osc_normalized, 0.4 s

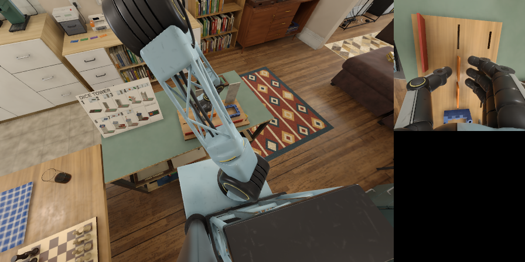R 525 28 95, 11 21 -97, 99 1 11, 32, tips 0 -29 176, 30 27 178, 0 26 178, -30 26 178. Camera -5 187 844, 48 -12 -87, -25 -97 0

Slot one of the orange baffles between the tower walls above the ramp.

[-0.010, -0.011, -0.172, 0.000, 0.000, 0.000, 0.58, 0.000, 0.000, 0.000, 0.000, 0.000, 0.000, 0.000, 0.000, 0.000, 0.000, 0.000, 0.000]
